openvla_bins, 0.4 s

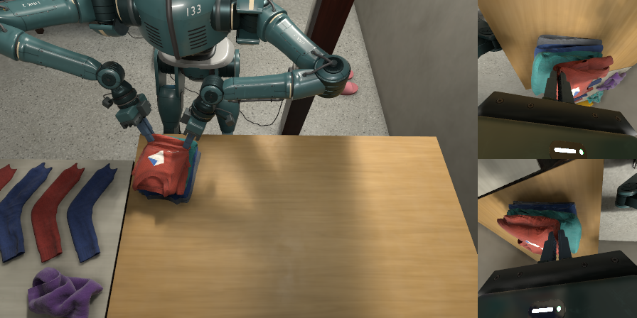R -275 -71 873, 32 74 60, 14 -66 74, 6. L -159 -48 865, -43 64 64, -13 66 -74, 5. Base. Camera 859, 2 -43 -90

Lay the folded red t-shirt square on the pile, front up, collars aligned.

128 128 130 129 129 128 12 129 127 130 130 128 128 0 128 128 128
